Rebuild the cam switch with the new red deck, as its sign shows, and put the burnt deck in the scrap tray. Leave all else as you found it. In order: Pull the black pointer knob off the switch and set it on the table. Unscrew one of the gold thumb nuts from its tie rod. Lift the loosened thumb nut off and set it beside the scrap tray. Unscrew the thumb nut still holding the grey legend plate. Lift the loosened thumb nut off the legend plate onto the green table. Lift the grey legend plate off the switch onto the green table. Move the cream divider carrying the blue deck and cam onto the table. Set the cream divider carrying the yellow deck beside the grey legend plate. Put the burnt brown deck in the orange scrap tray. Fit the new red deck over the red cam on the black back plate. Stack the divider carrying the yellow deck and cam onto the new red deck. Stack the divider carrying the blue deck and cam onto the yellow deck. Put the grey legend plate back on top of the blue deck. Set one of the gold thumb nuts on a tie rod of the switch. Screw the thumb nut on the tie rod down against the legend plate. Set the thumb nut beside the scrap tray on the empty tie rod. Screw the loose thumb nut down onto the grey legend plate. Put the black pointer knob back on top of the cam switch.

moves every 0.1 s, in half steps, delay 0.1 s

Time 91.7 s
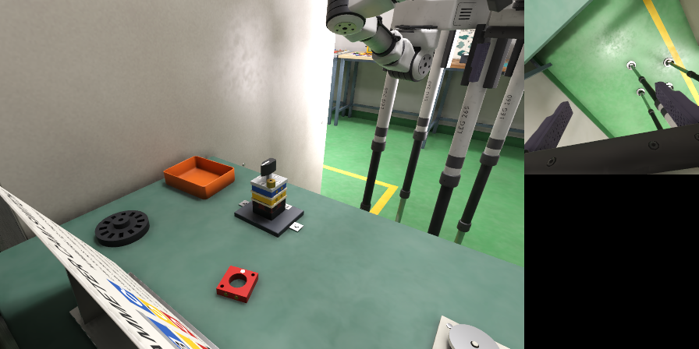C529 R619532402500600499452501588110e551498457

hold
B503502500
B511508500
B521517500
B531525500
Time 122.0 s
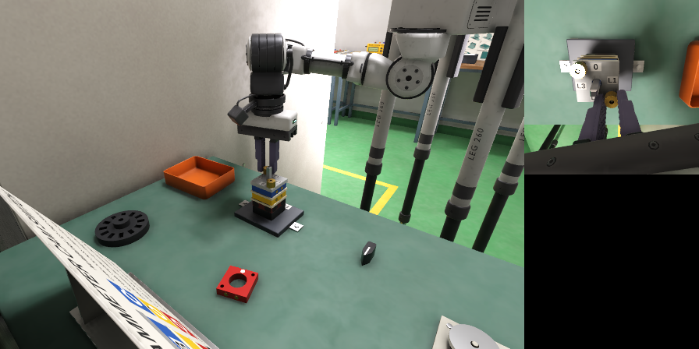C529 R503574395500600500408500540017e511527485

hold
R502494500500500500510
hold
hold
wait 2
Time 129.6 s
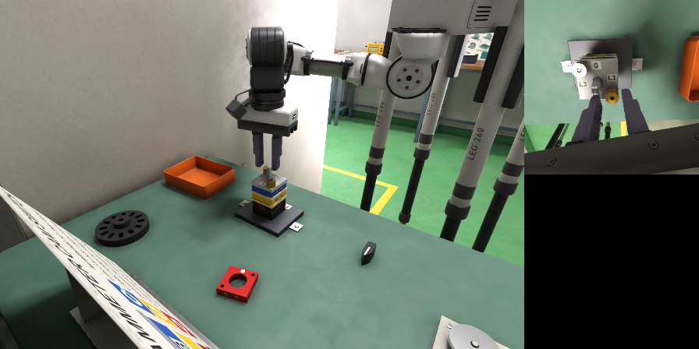C529 R503570395500600500413500549027e510528484

R500482500500608500500
R500494500500620500500
R500498500500622500500
R500498500500622500500
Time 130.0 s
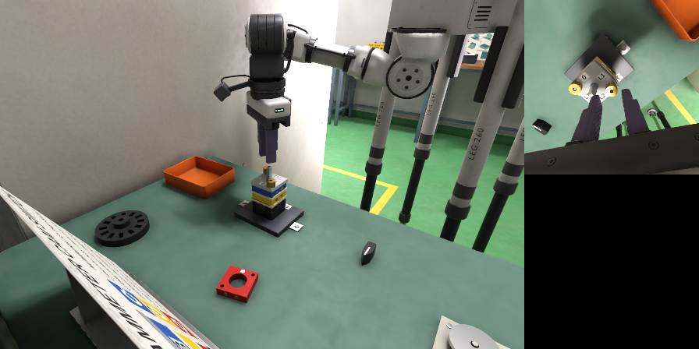C529 R503566395500600500484500599027e513515485

R500498500500622500500
R500500500500622500500e506482501
R500500500500622500500
R500500500500622500500
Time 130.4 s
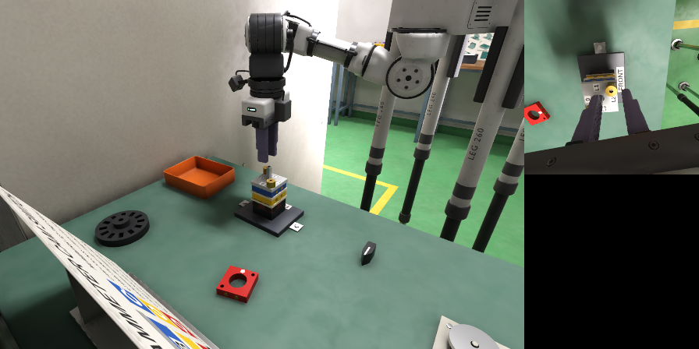C529 R503566395500600500558500581027e514511485

R500500500502622500500
R500500500502622500500e509468496
R500500500500622502500e506482499
R500500500500622502500e498508501
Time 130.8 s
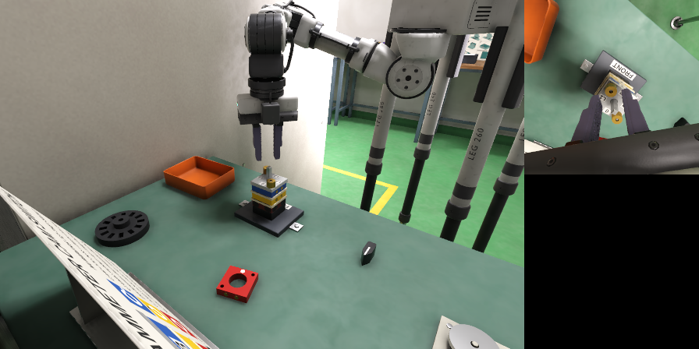C529 R503566395500600500600500494027e516504485

R500500500500622500500
R500500500500622500500e498506500
R500500500502622500500e500502502
R500500500502622500500e498502500
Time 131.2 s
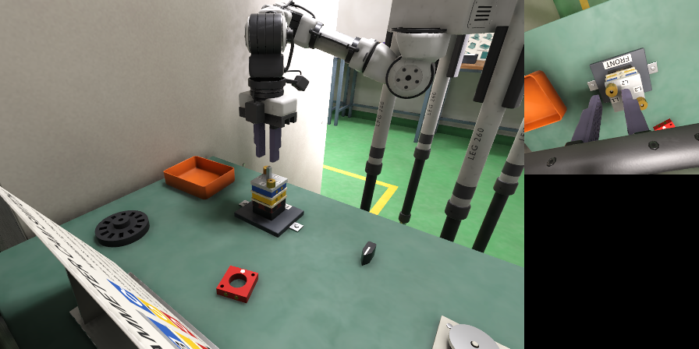C529 R503566395500600500558500418027e516505485

R500500500502624500500e498504500
R500500500500622500500
R500502500500622502500e500502500
R500506500501622502500
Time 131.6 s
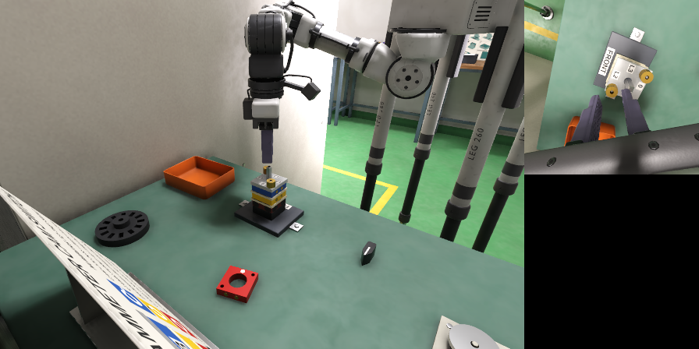C529 R503566395500600500483500401027e516505485

R500514500500618500500e498506500
R500530500500600500500e492524500
R500542500500576500473e491526502
R500530500500542500500
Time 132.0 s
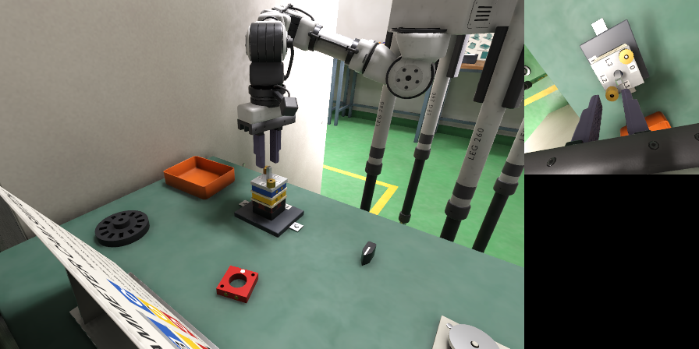C529 R503571395500600500418500443027e515507485

R500510500500516500500
hold
hold
hold
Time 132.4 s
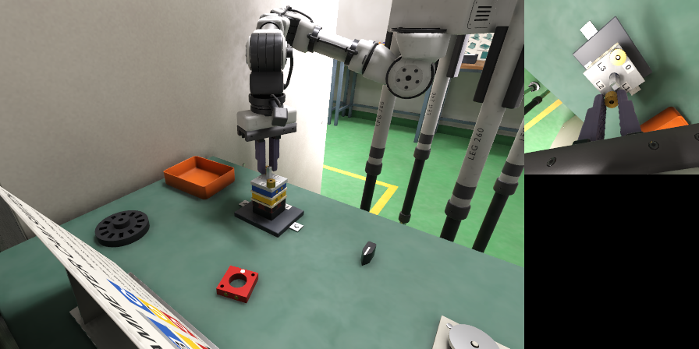C529 R503573395500600500411500454017e515508485

R502500500500490500500
R502500500500450500500
R502498500500404498500
R502496500500382498500
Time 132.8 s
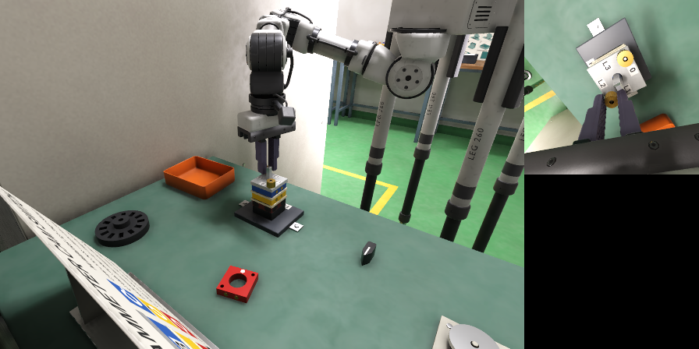C529 R503573395500600500433500426017e514510485

R502496500500378498500
R502494500500376500500e492534500
R502494500500376500500
R502494500499378498500
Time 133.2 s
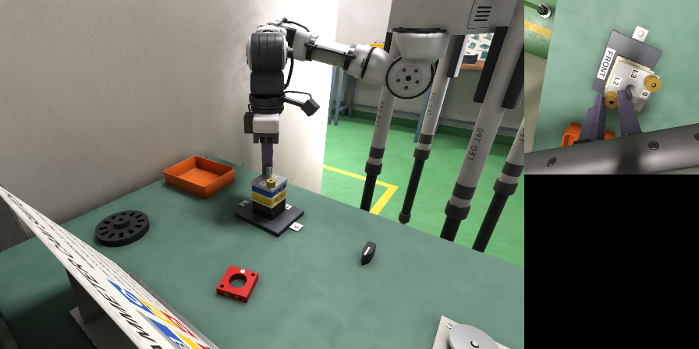C529 R503573395499600500517500401017e512517485

R502494500499378498500
R500494500500378500500
R500494500500378500500
R502494500499378498500
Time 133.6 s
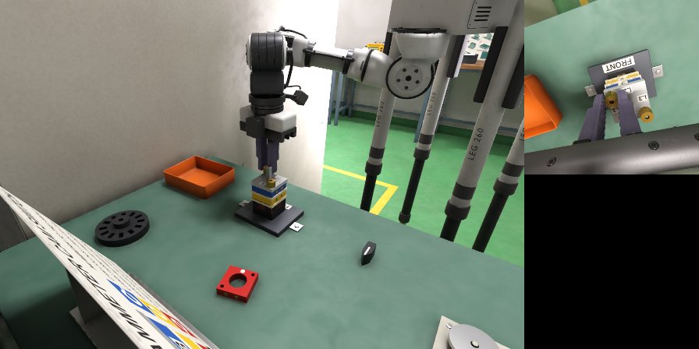C529 R503573395500600500587500451017e511522485

R502494500499378498500e495526495
R502494500500378500500
R502494500498378500500
R502494500499376498500
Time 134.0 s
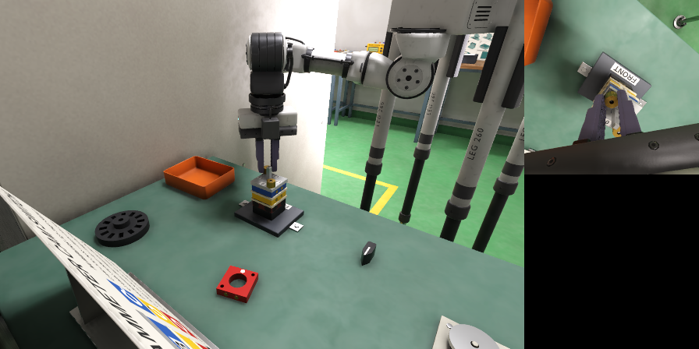C529 R503573395500600500593500538017e511527485

R502494500500376498500
R502494500500378500500e502484500
R502494500500378498500
R502494500500378498500
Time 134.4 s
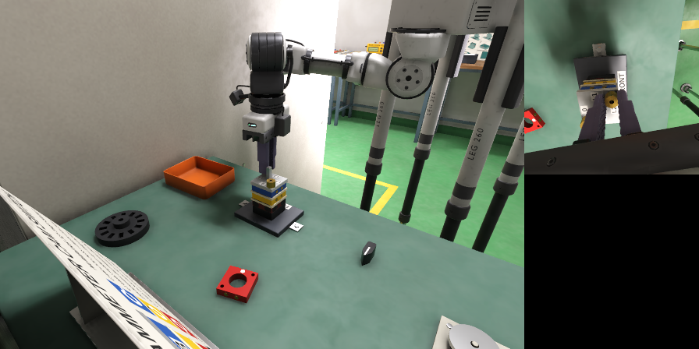C529 R503573395500600500528500596017e511527485

R502494500500378498500
R502496500500378498500e500500502
R502496500500378498500e503478505
R502496500500378500500
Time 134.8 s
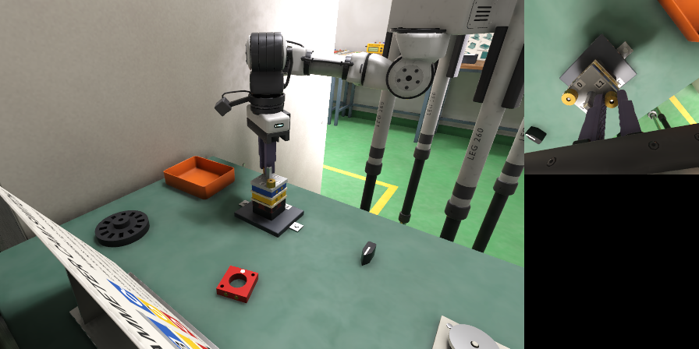C529 R503573395500600500452500588017e511528485

R502496500500386498500
R502496500500426498500
hold
hold
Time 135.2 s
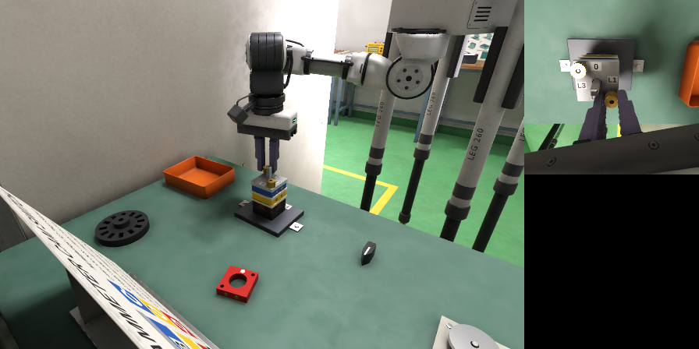C529 R503573395500600500408500539017e511528484

hold
R502496500500500500510
hold
hold
hold
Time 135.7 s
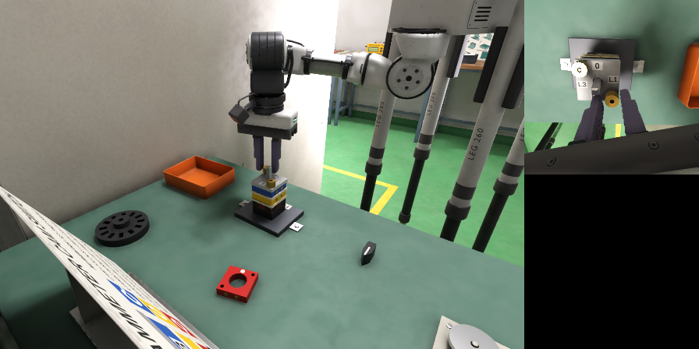C529 R503573395500600500408500539027e511527484

R500490500500512500500
R500470500500534500500
R500462502500564500500
R500474502500594500500
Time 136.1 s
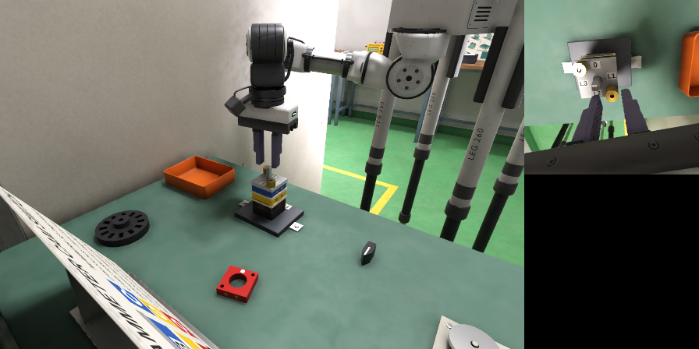C529 R503568395500600500420500561027e511524484

R500488500500614500500
R500496500500622500500
R500498500500622500500
R500500500500622500500
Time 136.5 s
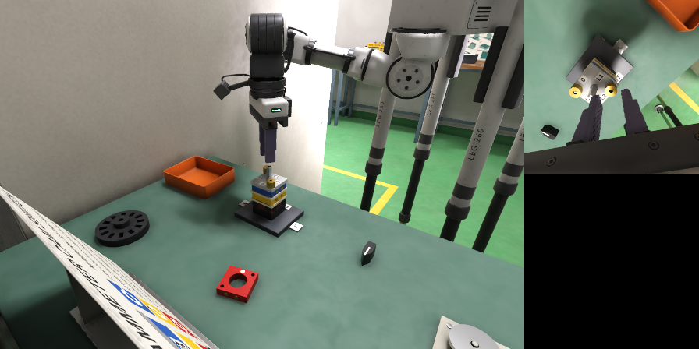C529 R503566395500600500494500600027e512517485

R500500500500622500500
R500500500500622500500
R500500500502622500500
R500500500502622500500
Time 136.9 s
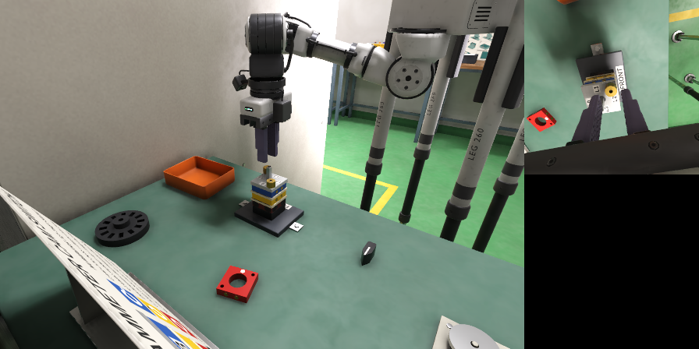C529 R503566395500600500567500575027e514512485

R500500500500622502500
R500500500500624502500e510472500
R500500500500622500500e502492500
R500500500500622500500e502494500
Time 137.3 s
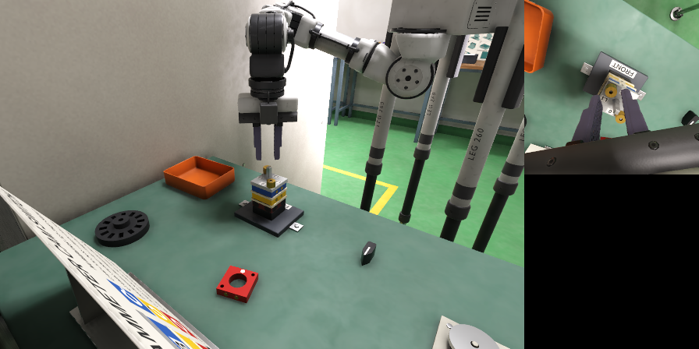C529 R503566395500600500599500483027e516505485

R500500500500622500500e498506500
R500500500502622500500
R500500500502622500500e498504500
R500498500502622500500e498504500
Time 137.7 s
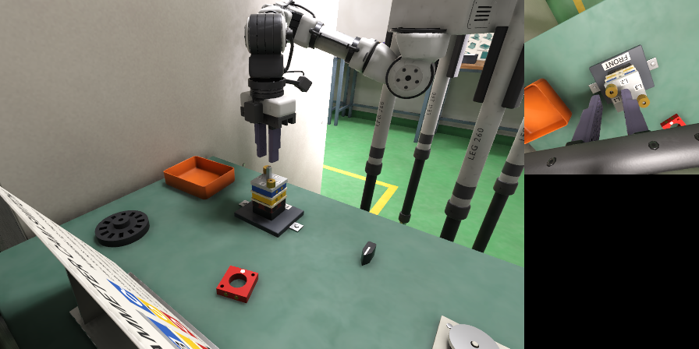C529 R503566395500600500548500412027e516505485

R500500500500622500500e500504502
R500500500500622502500e500500500
R500504500501624502500e502494500
R500510500502624500500e496508499
